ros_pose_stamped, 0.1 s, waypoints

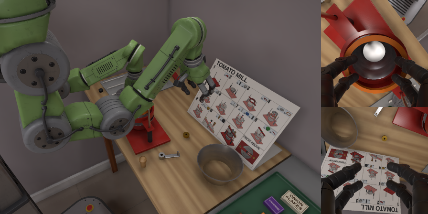R 523 -299 303, 31 0 -95, 0 100 0, 44, tips 19 -30 147, 18 30 146, -18 30 147, -18 -30 147. L 455 -45 139, 0 0 -100, -50 87 0, 63, tips 18 42 147, 18 -37 146, -18 -37 146, -18 41 147. Base. Camera -39 -653 794, 55 52 -65, 69 -73 0
right_pose: {position: {x: 0.5230, y: -0.2994, z: 0.3031}, orientation: {x: 0.000, y: 0.987, z: -0.001, w: 0.159}}
right_gripper: {position: 0.0436}
right_thumb: {thumb_x: 0.0186, thumb_y: -0.0299, thumb_z: 0.1468}
right_index: {index_x: 0.0184, index_y: 0.0297, index_z: 0.1465}
right_middle: {middle_x: -0.0184, middle_y: 0.0296, middle_z: 0.1467}
right_ring: {ring_x: -0.0184, ring_y: -0.0301, ring_z: 0.1467}
left_pose: {position: {x: 0.4555, y: -0.0453, z: 0.1389}, orientation: {x: 0.260, y: -0.966, z: -0.001, w: 0.001}}
left_gripper: {position: 0.0634}
left_thumb: {thumb_x: 0.0179, thumb_y: 0.0423, thumb_z: 0.1466}
left_index: {index_x: 0.0184, index_y: -0.0371, index_z: 0.1465}
left_middle: {middle_x: -0.0184, middle_y: -0.0369, middle_z: 0.1465}
left_ring: {ring_x: -0.0184, ring_y: 0.0409, ring_z: 0.1470}
base: {forward: 0.0000, left: 0.0000, turn_left: 0.000}

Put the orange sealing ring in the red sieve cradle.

right_pose: {position: {x: 0.5232, y: -0.2988, z: 0.3033}, orientation: {x: 0.000, y: 0.988, z: -0.002, w: 0.156}}
right_gripper: {position: 0.0437}
right_thumb: {thumb_x: 0.0186, thumb_y: -0.0297, thumb_z: 0.1468}
right_index: {index_x: 0.0184, index_y: 0.0301, index_z: 0.1469}
right_middle: {middle_x: -0.0184, middle_y: 0.0299, middle_z: 0.1468}
right_ring: {ring_x: -0.0184, ring_y: -0.0297, ring_z: 0.1470}
left_pose: {position: {x: 0.4568, y: -0.0468, z: 0.1289}, orientation: {x: 0.261, y: -0.965, z: -0.002, w: 0.004}}
left_gripper: {position: 0.1261}
left_thumb: {thumb_x: 0.0269, thumb_y: 0.0853, thumb_z: 0.1365}
left_index: {index_x: 0.0184, index_y: -0.0910, index_z: 0.1328}
left_middle: {middle_x: -0.0184, middle_y: -0.0910, middle_z: 0.1328}
left_ring: {ring_x: -0.0184, ring_y: 0.0905, ring_z: 0.1332}
base: {forward: -0.0006, left: 0.0003, turn_left: 0.000}
